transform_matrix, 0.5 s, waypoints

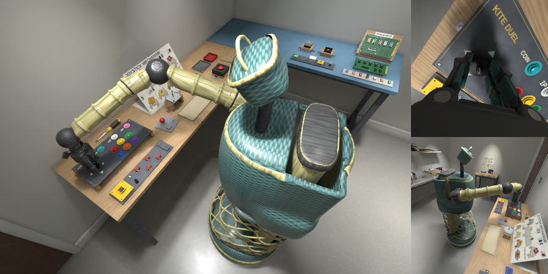R 798 246 83, -1 0 -100, 33 -94 0, 37. Base. Camera 28 513 980, 27 -55 -79, -93 -37 -5
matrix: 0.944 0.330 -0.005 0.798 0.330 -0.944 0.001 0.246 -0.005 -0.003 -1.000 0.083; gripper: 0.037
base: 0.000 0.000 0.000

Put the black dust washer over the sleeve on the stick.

matrix: 0.944 0.330 -0.005 0.798 0.330 -0.944 0.001 0.246 -0.005 -0.003 -1.000 0.071; gripper: 0.000
